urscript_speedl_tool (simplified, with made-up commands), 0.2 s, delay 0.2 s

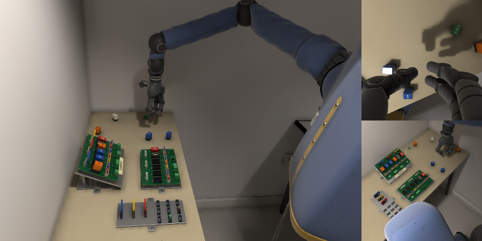R -88 651 1274, -1 100 0, 41 0 91, 14, tips 0 -19 176, 15 18 178, -15 17 178. Base. Camera 748, 3 47 88, 100 -7 0

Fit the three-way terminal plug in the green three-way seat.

speedl(in_tool([0.035, 0.078, 0.030, 0.04, -0.01, -0.86]), a=5)
rq_move(232)
set_thumb([0.000, 0.000, 0.000])
set_index([0.000, 0.000, 0.000])
set_middle([0.000, 0.000, 0.000])
set_base([0.000, 0.000, 0.00])
